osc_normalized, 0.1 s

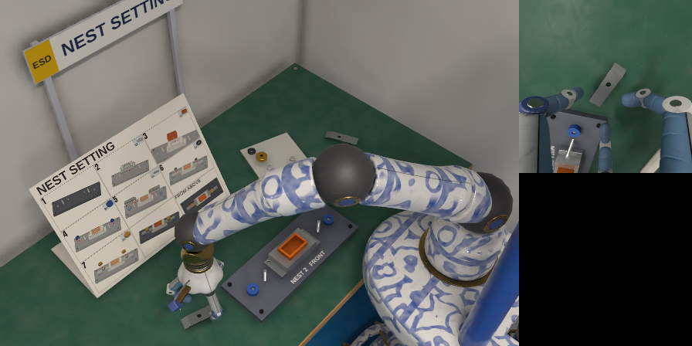R 419 393 60, 0 0 -100, 96 -27 0, 58, tips 0 -44 145, 29 17 135, -29 17 135. Base. Camera -119 784 1214, 45 -48 -75, -73 -68 0

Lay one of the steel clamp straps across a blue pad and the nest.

[0.004, 0.009, -0.018, 0.001, -0.004, -0.022, 0.31, 0.000, 0.016, -0.013, 0.000, 0.000, 0.000, 0.000, 0.000, 0.000, 0.000, 0.000, 0.000]
